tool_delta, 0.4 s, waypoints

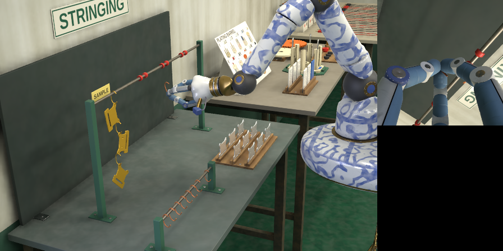R -72 547 1596, -87 26 42, -24 -97 10, 0, tips 0 -8 146, 7 4 147, -7 4 146. Base. Camera 855, -1 38 92, 100 4 0

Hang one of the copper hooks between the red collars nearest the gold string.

R496511506499500500501t500501500i497499499m503499498 B500500500
